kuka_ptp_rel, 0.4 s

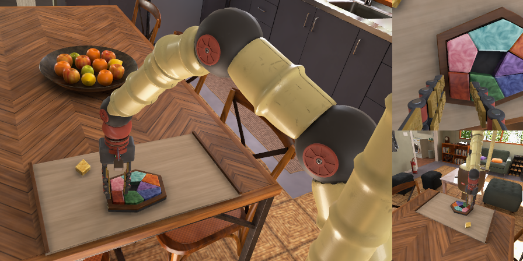R joints -31 35 26 79 0 40 31, 584 335 70, 0 0 -100, 0 -100 0, 39. Torso joints 229. Camera -160 404 842, 76 -29 -58, -27 -95 13

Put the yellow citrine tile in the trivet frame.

PTP_REL {A1 0.07, A2 10.63, A3 -6.16, A4 -13.54, A5 -0.02, A6 9.17, A7 14.69}
GRIP(54.6)
